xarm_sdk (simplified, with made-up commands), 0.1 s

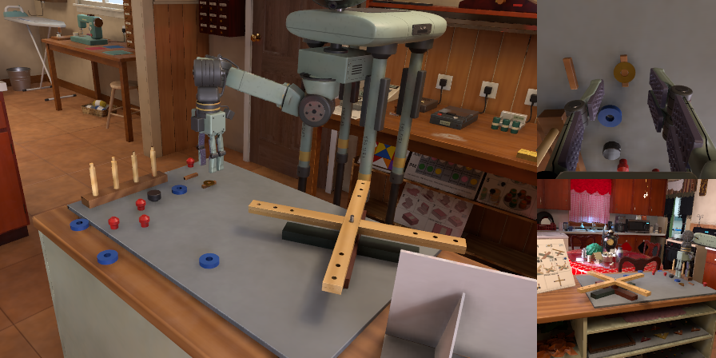R 664 -13 87, 0 1 -100, -3 100 1, 50. Base. Camera 1354 914 556, -64 -65 -41, -72 69 4
arm.set_servo_cartesian([664.2, -12.5, 86.5, 179.6, 0.3, -178.4])
arm.set_gripper_position(352)
base.move(0.0, 0.0, 0.0)

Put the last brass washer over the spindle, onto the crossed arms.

arm.set_servo_cartesian([664.7, -14.3, 83.5, 180.1, 0.0, -178.8])
base.move(0.0, -0.1, 0.0)
